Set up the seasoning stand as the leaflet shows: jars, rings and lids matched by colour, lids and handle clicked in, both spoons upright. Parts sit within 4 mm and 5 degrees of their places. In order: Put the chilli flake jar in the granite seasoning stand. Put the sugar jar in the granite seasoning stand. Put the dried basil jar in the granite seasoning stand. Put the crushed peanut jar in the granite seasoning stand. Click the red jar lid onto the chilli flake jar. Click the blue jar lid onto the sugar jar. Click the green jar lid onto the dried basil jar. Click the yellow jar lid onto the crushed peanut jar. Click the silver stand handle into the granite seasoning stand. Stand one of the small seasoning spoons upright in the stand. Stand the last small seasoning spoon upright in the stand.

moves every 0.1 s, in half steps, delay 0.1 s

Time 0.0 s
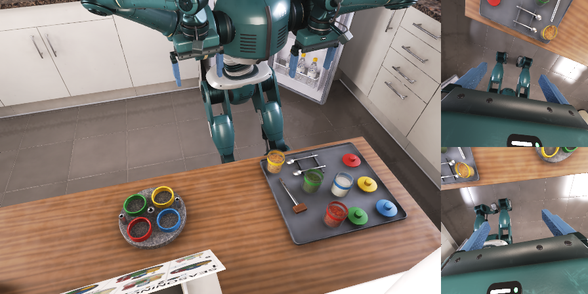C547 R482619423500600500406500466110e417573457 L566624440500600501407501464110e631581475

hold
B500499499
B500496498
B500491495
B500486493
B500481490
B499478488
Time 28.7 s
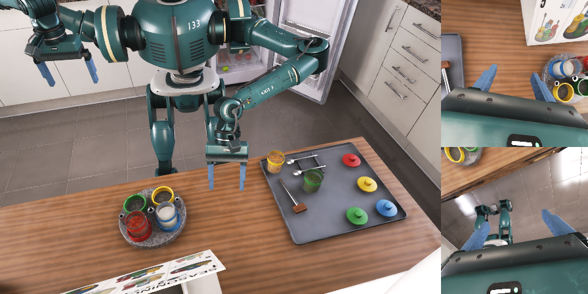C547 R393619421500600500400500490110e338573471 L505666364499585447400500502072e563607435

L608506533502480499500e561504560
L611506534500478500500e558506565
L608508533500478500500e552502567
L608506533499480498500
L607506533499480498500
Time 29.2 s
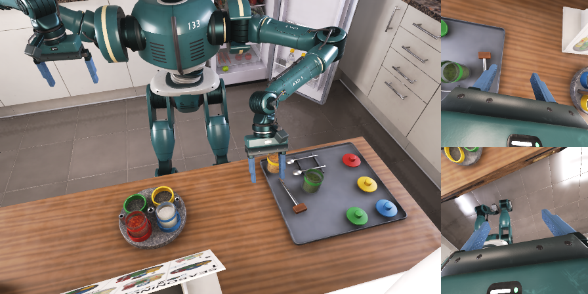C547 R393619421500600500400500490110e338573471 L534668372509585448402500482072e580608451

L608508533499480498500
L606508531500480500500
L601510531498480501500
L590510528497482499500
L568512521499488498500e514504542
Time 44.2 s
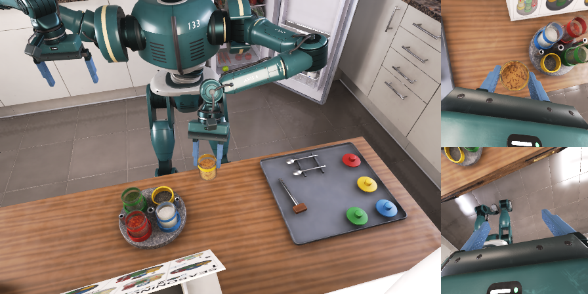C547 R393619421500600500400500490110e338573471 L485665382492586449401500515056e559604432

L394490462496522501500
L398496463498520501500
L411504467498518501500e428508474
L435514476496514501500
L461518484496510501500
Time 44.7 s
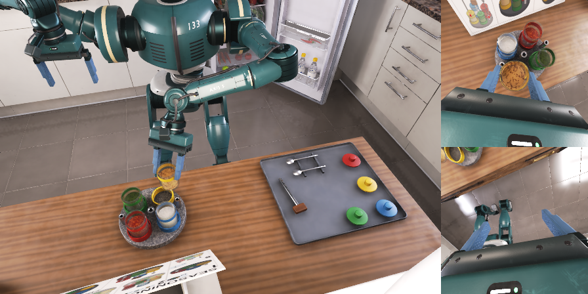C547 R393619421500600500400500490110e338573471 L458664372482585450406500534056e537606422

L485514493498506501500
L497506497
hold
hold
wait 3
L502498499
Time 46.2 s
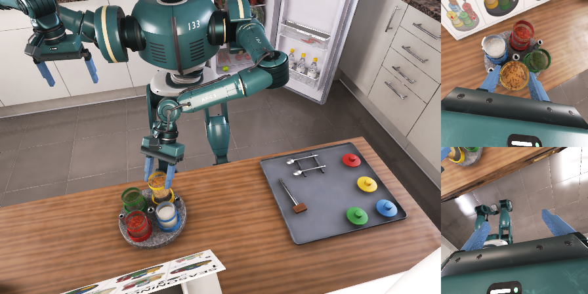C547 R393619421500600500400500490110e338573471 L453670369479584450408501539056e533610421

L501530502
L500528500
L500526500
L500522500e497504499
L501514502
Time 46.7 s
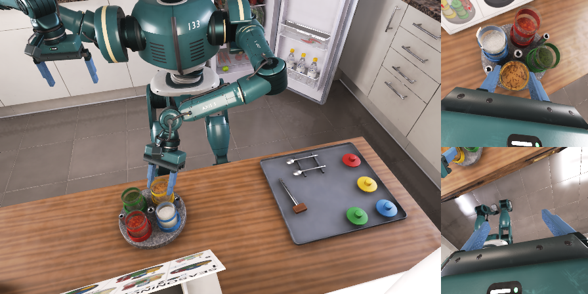C547 R393619421500600500400500490110e338573471 L453678369479584450408501539056e533614421

hold
hold
hold
L500500500500500500512
hold
hold
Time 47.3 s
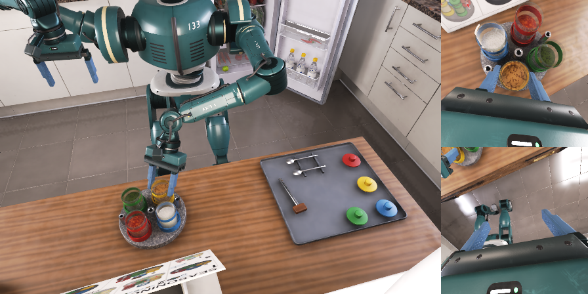C547 R393619421500600500400500490110e338573471 L453679370479584450408501539062e533614421

hold
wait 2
L500478500
L503454501
L516438503500496500500
L537438509503492501470
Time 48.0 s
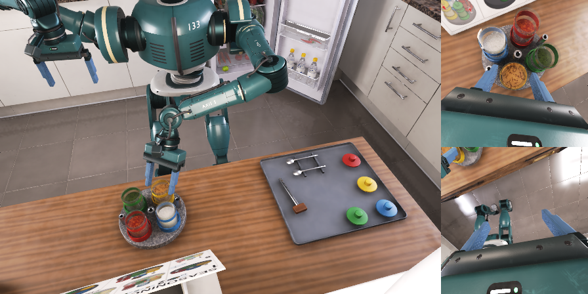C547 R393619421500600500400500490110e338573471 L453674370479584450408500539068e533612421

L569458517504486501500e555466519
L597484524504480501500
L611502528506478498500
L613508527506476498500
L611510528504476499500e579498545
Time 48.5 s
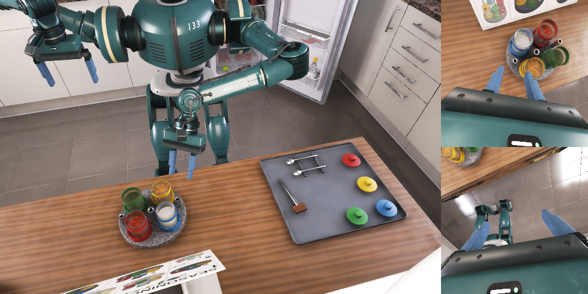C547 R393619421500600500400500490110e338573471 L472666375486585450403499526039e549606427

L611514528504476499500e576496550
L611512528504476499500
L609512528504478499500
L612514529504478499500
L612514529504476499500e564504569
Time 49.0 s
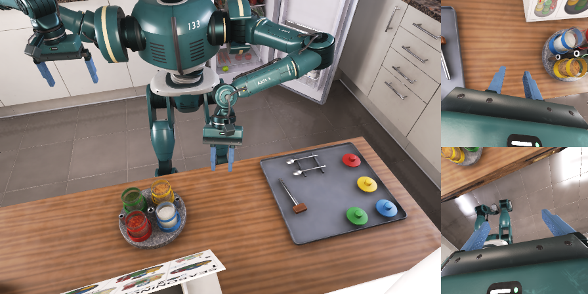C547 R393619421500600500400500490110e338573471 L502669382497587451400499505038e570606440

L611512528502476499500e556502572
L611510528501476497500e551506574
L611512528501476497500e547510577
L612512529501476497500e542510579
L612512529499476498500e536512581
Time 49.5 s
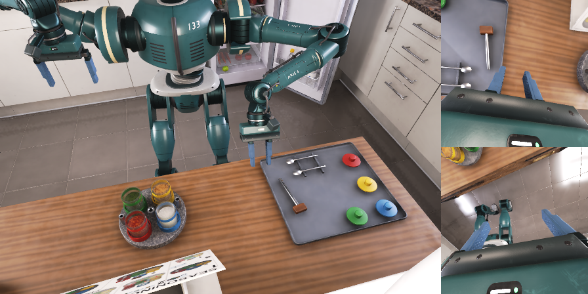C547 R393619421500600500400500490110e338573471 L531672389508588453401500483038e585609460

L609512528499478498500e529512579
L612512529499476498500
L612510529499476498500
L612510529499476498500
L611510528497478497500
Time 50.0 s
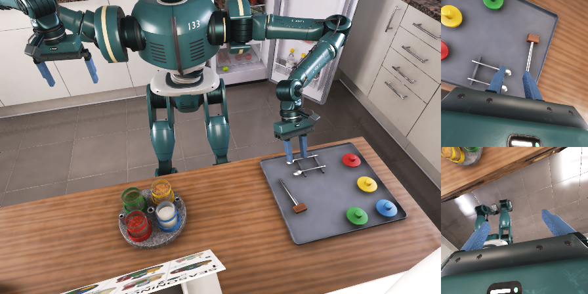C547 R393619421500600500400500490110e338573471 L561675397519587455407501462038e593612481

L611512528497478497500
L612512529497476497500
L612512529497476497500
L607512529497478497500
L600514527497478497500
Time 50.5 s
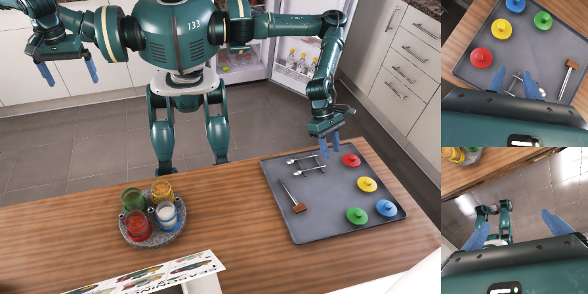C547 R393619421500600500400500490110e338573471 L590678405530586458417501444038e595615498

L591516524495480498500
L568516519496486499500
L544514512497490499500
L521508506
hold
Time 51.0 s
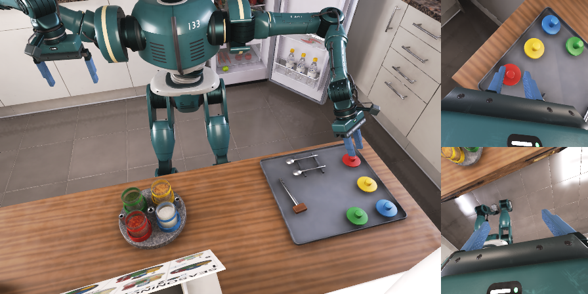C547 R393619421500600500400500490110e338573471 L611682410537584460427500432038e594615503

hold
L500500500
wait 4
L498500501
hold
hold
hold
L498522501
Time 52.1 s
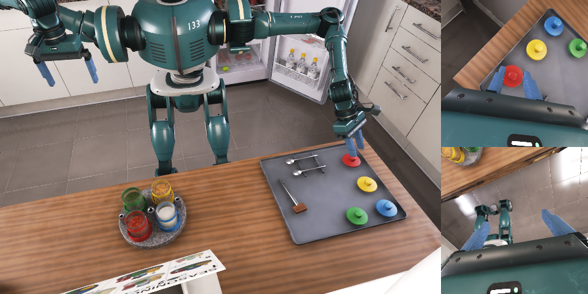C547 R393619421500600500400500490110e338573471 L612682410538584461427500431038e594615503

L496540499
L497544499
L498538501
L499522503
hold
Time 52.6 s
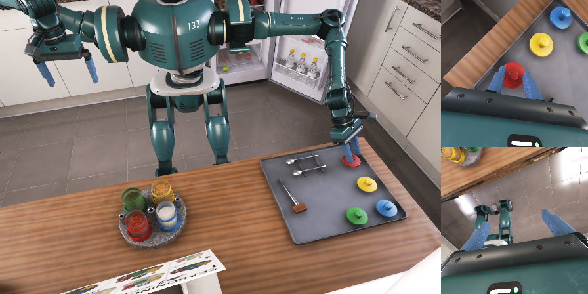C547 R393619421500600500400500490110e338573471 L611691410538584461428500431038e594616501

L500500500
L500500500500500500462
hold
hold
hold
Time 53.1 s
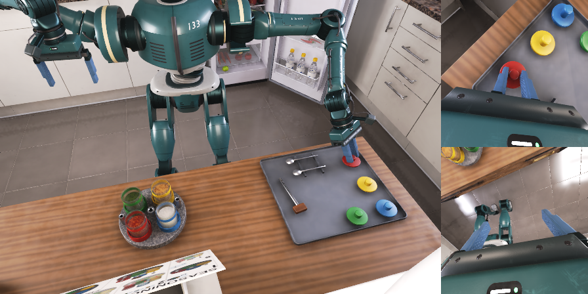C547 R393619421500600500400500490110e338573471 L611692410538584461428500431022e594616500

hold
hold
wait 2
L500478500
L495454498
L468444486501506502500
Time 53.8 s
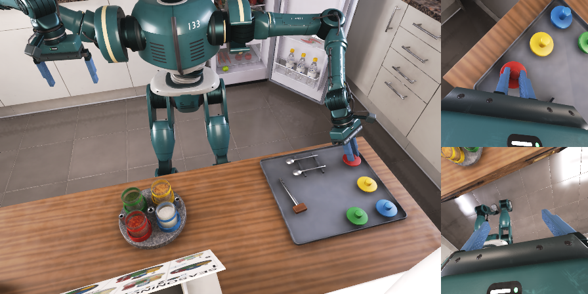C547 R394619421500600500400500490110e338573471 L611689410538584460428500431020e594616501

L438450473503512501500
L411462463505518502500
L399474458505520502500
Re500500500 L392482457503520503500e500490443
L392486457503520501500e497484436
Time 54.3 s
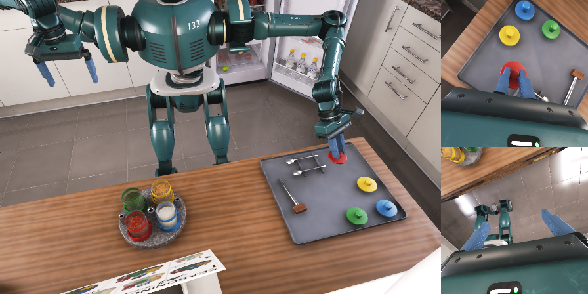C547 R393619421500600500400500490110e338573471 L591678402531586458419501442020e595615496

L391484455503522501500
L390488457505522502500
L392488457503520503500
L392486457501520502500
L390486457501522502500e471484417
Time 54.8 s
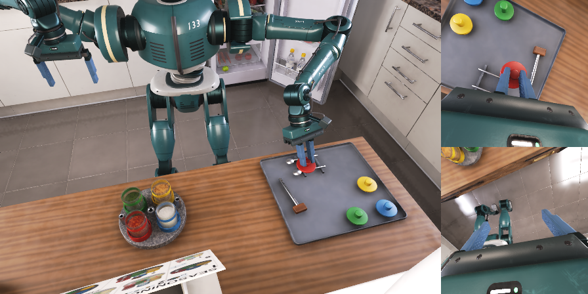C547 R393619421500600500400500490110e338573471 L562674391522587456409501458020e592611477

L392486457501522502500e468478420
L392486457501522502500
L390486457503520501500
L392486457501520502500
L392486457499522503500
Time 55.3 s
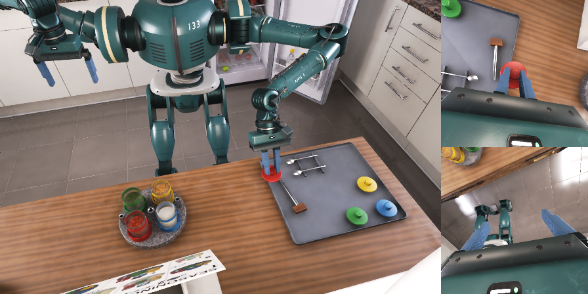C547 R393619421500600500400500490110e338573471 L533670379512588454403501476020e583608456

L393486459499522503500e443490431
L390484457498522501500e437486433
L390484455498522501500e429490434
L392486457498522501500e429496442
L395486458498520501500e427500447
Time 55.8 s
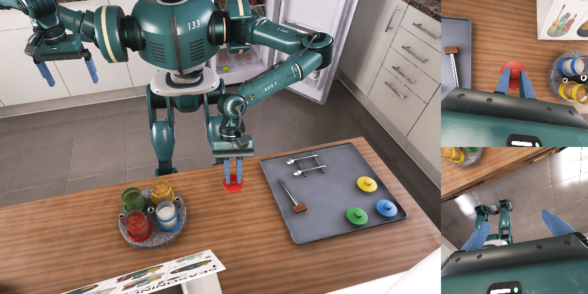C547 R393619421500600500400500490110e338573471 L504667368502588452400500496020e566605437

L393486459498520501500e422500451
L390484457496522501500e419498456
L391486459496522501500e417504461
L393486459496520501500e414508466
L395488458496520501500e410504472
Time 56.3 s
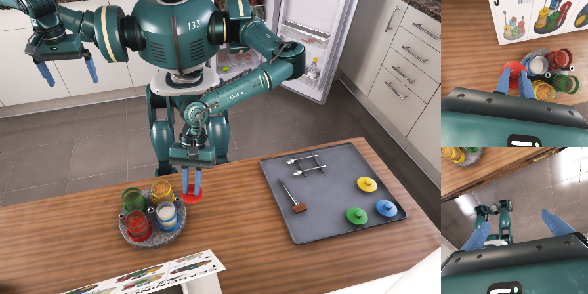C547 R393619421500600500400500490110e338573471 L476663357492587451401500515020e544605425

L392488457494522502500
L395492458494520502500
L402500460496518499500
L412508465494518500500
L434514474494514502500
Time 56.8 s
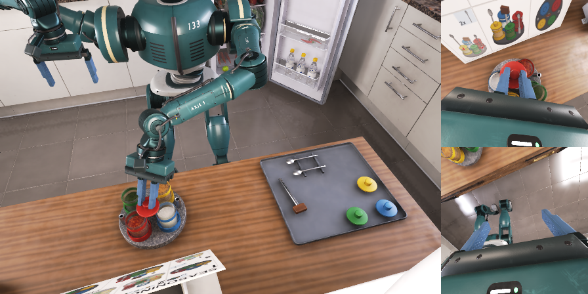C547 R393619421500600500400500490110e338573471 L448662346483585450406500533020e519609419

L458518483496510501500
L482512489
hold
hold
hold
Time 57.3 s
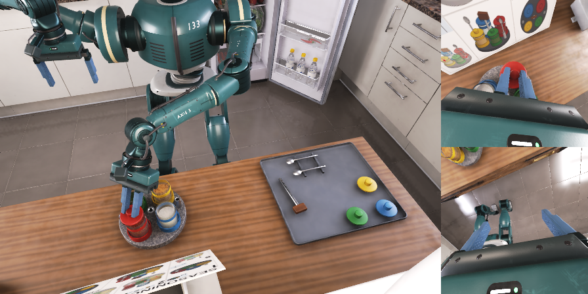C547 R393619421500600500400500490110e338573471 L440664343479584450408500539020e508613420

hold
hold
L501512502
L501526504
L501528504497500499500e501504497
L501524502
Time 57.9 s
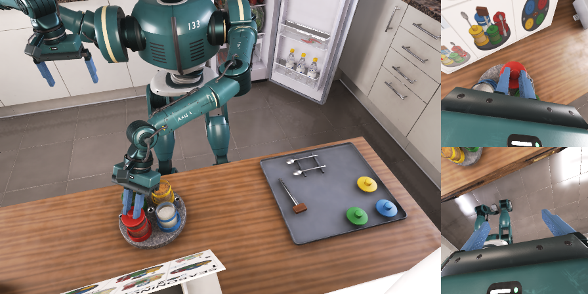C547 R393619421500600500400500490110e338573471 L440668343479584450408500539020e508615420

L500518500500500500500
L500520500
L500518500
L500522500
L500524500
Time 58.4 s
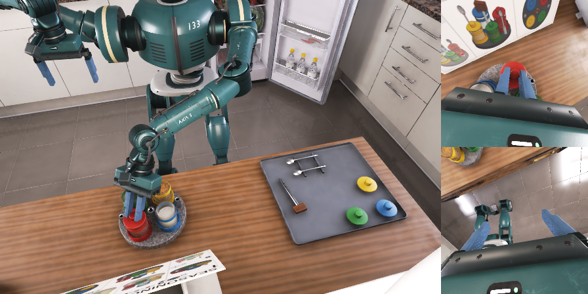C547 R394619422500600500400500490110e338573471 L440671344479583448408501539020e508616420

L500520500
L500514500
L500506500
L500500500
L500494500
hold
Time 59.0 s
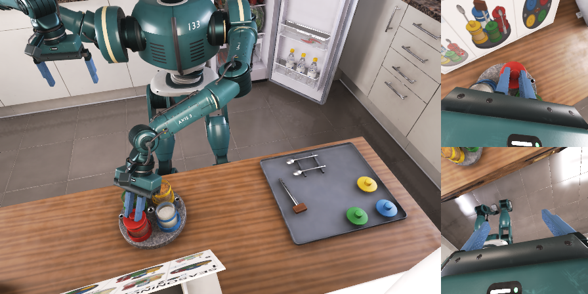C547 R393619421500600500400500490110e338573471 L440671344479583449408501539020e508616420

L500494500
hold
hold
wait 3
L502498499
hold
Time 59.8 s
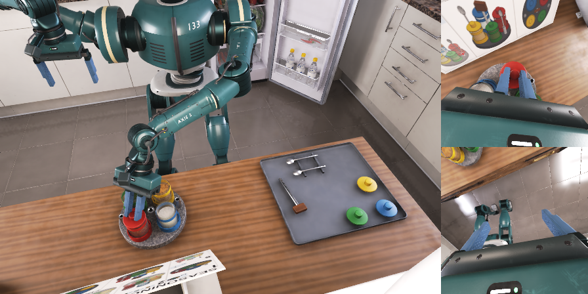C547 R393619421500600500400500490110e338573471 L440670344479584449408501539020e508615420

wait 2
L500502500
L501506502
hold
L500502500500500500518
hold
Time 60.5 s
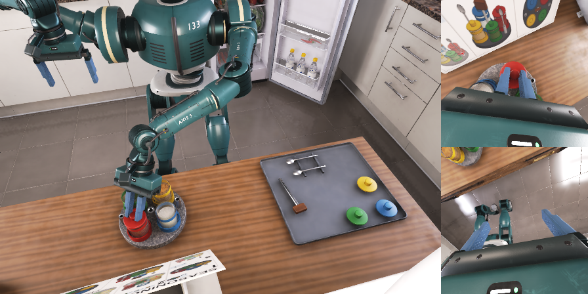C547 R393619421500600500400500490110e338573471 L440671344479584449408501539020e508616420

hold
hold
hold
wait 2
L500476500
L506454500
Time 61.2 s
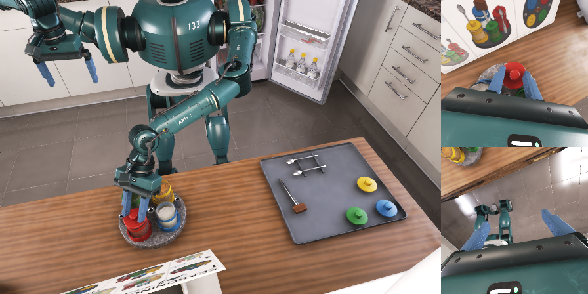C547 R393619421500600500400500490110e338573471 L440671344479584449408501539038e508616420

L535450503500494500500
L566462507502488499500e563466499
L596480509504484501500e585472502
L610496511504482501500e594480508
L616510511504482499500
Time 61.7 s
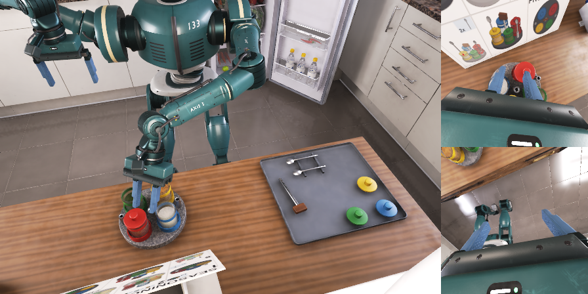C547 R393619421500600500400500490110e338573471 L453661345483584449405500532038e520608419

L616512511504482499500
L618514512504482499500
L616514513504482499500e581498527
L615514514502482499500e579496532
L614514512503482501500e573498534
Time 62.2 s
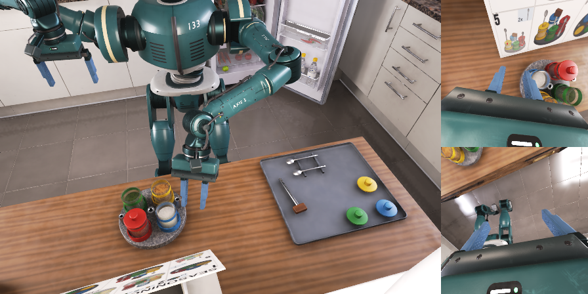C547 R393619421500600500400500490110e338573471 L484664348492586449401500516038e544608424

L616516511502482499500
L616514511502482499500
L615516514502482499500
L615514514502482499500e554500541
L616514513501480497500
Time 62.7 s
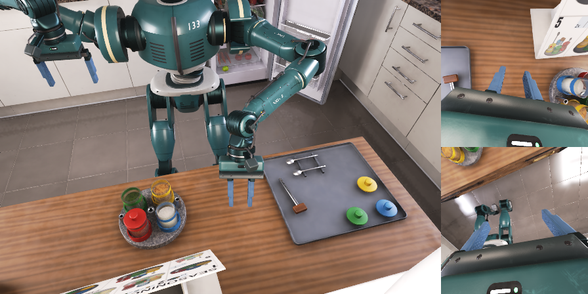C547 R393619421500600500400500490110e338573471 L514667351500586449400500499038e563609434

L616512513501480497500
L615516514502482499500
L618514512500482500500
L616514511499482498500e536506543
L616512511499480498500e531502540
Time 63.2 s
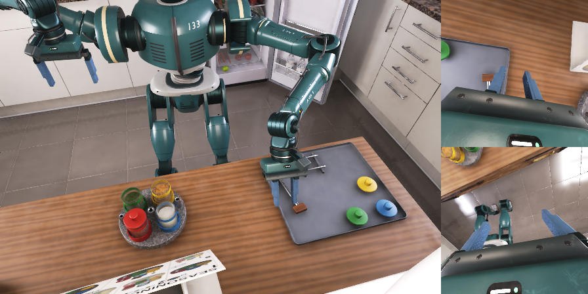C547 R393619421500600500400500490110e338573471 L545671354509587451402501482038e575611446

L616512513499482498500e528504537
L616514513497482499500e525508536
L616514513497482499500e519504530
L616514513497480499500
L614512512497482499500
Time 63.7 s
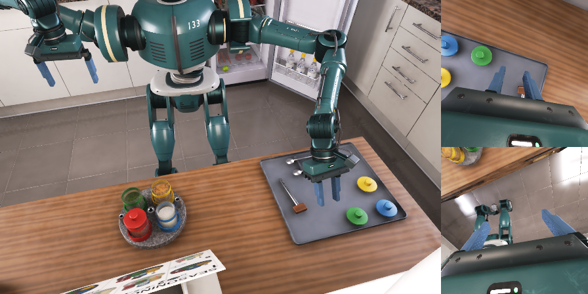C547 R393619421500600500400500490110e338573471 L576675358518586452406501466038e582612455

L615514514497482499500
L617516515497482499500
L613516514497482499500
L606516512497482497500e497510492
L595518512497484497500
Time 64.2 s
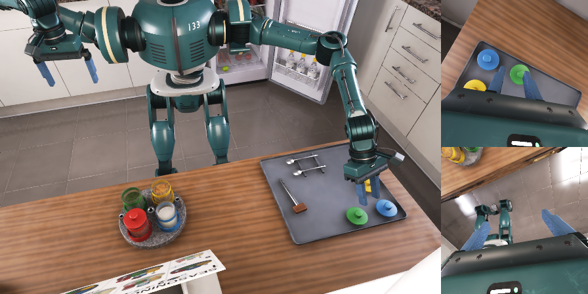C547 R393619421500600500400500490110e338573471 L606679361527585454413500450038e585616459

L572518507497488499500
L548518505497492499500
L524508502
hold
hold
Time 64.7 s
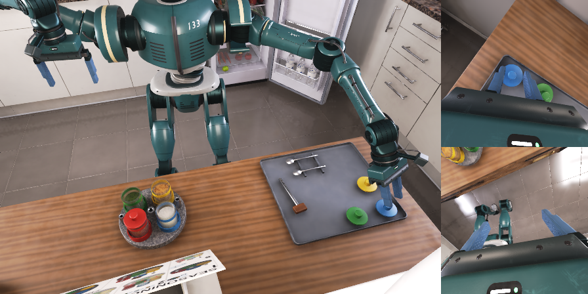C547 R393619421500600500400500490110e338573471 L623683363532583455418500442038e583619456

hold
hold
L500518500
L498536501501498502500
L497544499
L500534500
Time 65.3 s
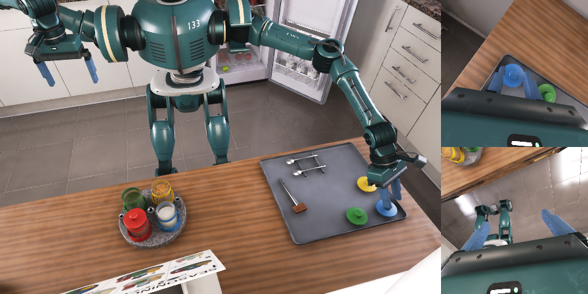C547 R393619421500600500400500490110e338573471 L623686363532584455419500442038e582621455

L500520500
hold
hold
L500500500500500500462
hold
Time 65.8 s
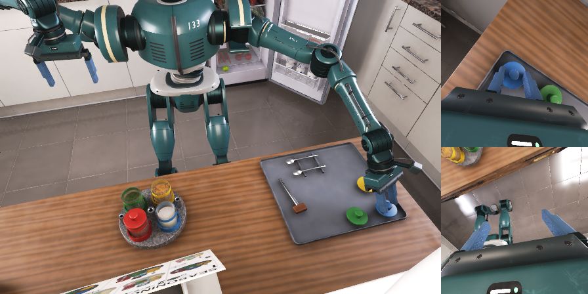C547 R393619421500600500400500490110e338573471 L623691362532584455419500442038e581623454

hold
hold
hold
hold
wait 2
L500478500
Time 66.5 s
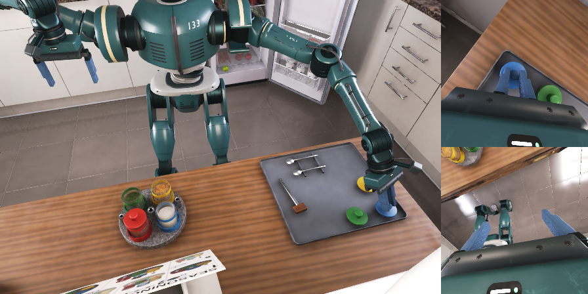C547 R393619421500600500400500490110e338573471 L623691362532584455419500442020e581623454

L496456499500502500500
L470446498500506500500
L439450495503510501500e515464518
L411462493503514501500e512468517
L397474491503518501500e508478510
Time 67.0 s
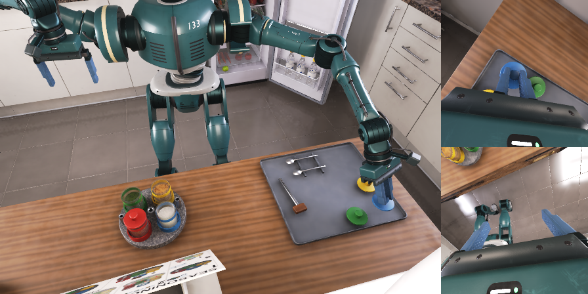C547 R393619421500600500400500490110e338573471 L615680362529584454416500446020e584617458

L390482489503518501500e503484501
L390484489503518503500e497486497
L389488490503518503500
L389488490503518501500
L387488490503520501500
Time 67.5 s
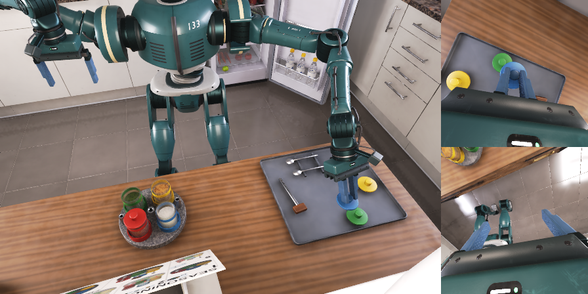C547 R393619421500600500400500490110e338573471 L586676360521585452408500461020e584613458

L387488490503520501500e486492477
L389488490501518502500e482488472
L389488491501518502500e478486467
L387488492501518502500
L389488491500518500500
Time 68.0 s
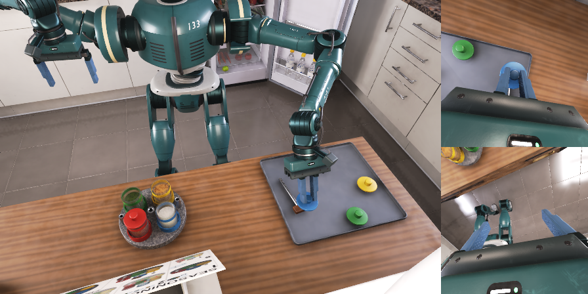C547 R393619421500600500400500490110e338573471 L556672357512586451403500477020e580611452

L391488491500518500500
L389488490501520502500
L389488490501518502500e460488459
L389488491500518500500
L387486492498518501500
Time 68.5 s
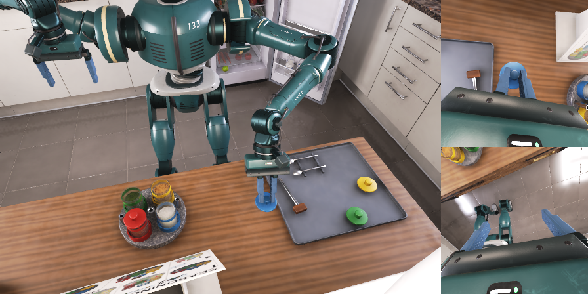C547 R394619421500600500400500490110e338573471 L526669355503586450400500493020e571609442

L389488491498518501500
L387488490498520501500e443492458
L389488490498520501500
L389486491498518501500
L390488493498518501500
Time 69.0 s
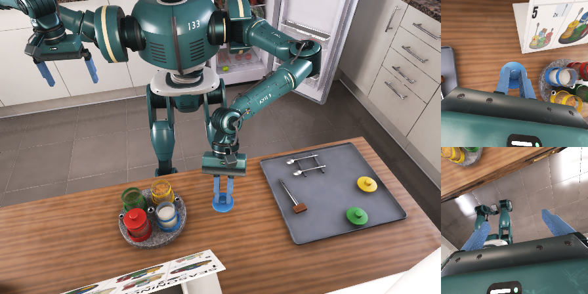C547 R393619421500600500400500490110e338573471 L497666353494586449401500511020e557607430

L389490491496518501500e432498468
L391490491496518501500e426494470
L398492493496516501500
L407496494496514501500
L430502494498512501500
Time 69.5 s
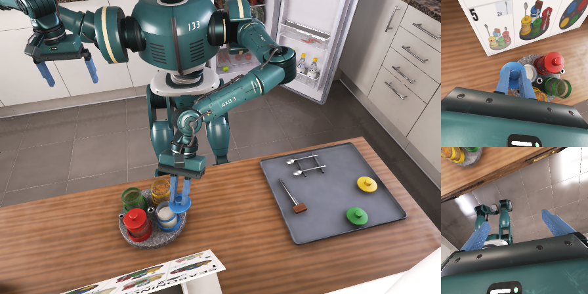C547 R393619421500600500400500490110e338573471 L468663351486584448403500526020e538607422

L452504495498508501500
L476502498498504501500
hold
hold
hold
hold
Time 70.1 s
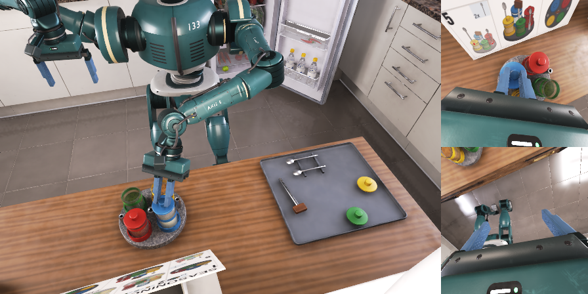C547 R393619421500600500400500490110e338573471 L459664350483584448405500531020e530609420

L503512501
L503524503501500497500
L501528504
L498524501
L500520500
L500518500
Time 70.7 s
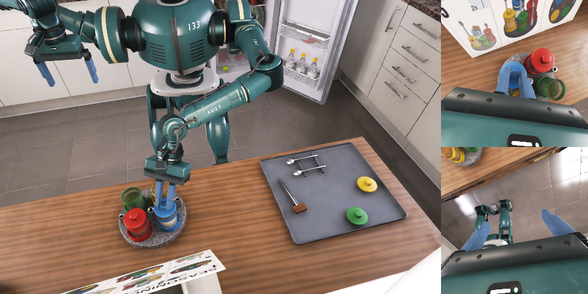C547 R393619421500600500400500490110e338573471 L460669350484584448405501531020e530612420

L500516500
L501522502
hold
hold
L500512500e496498499
